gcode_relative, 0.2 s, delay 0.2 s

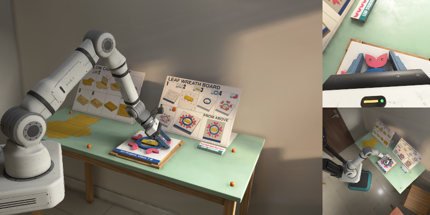R 648 209 816, 64 -28 -72, -40 -92 1, 64. Camera 175 -1041 1488, 31 89 -35, 95 -31 4

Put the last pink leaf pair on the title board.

G91 G1 X0.2 Y-0.3 Z10.7 A0.0 B0.0 C0.0 S69.3
